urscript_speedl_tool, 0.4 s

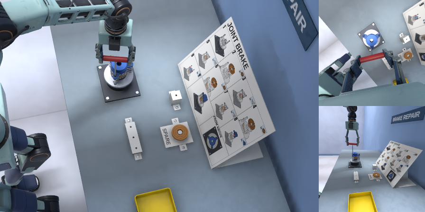R -16 1338 801, 1 100 0, 100 -1 -4, 78. Base. Camera 2384, 8 90 43, 100 -9 0

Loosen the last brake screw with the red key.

speedl(in_tool([0.001, 0.001, 0.015, 0.00, 0.00, 0.00]), a=5)
rq_move(131)
set_base([0.000, 0.000, 0.000])
